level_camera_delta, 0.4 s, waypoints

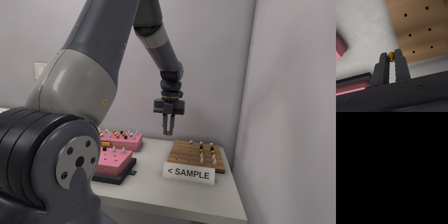R 14 209 684, 0 100 1, 99 0 -17, 12. Base. Camera 1174, 1 19 98, 100 -6 0

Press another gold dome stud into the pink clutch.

R355500454500500501488 B500500500
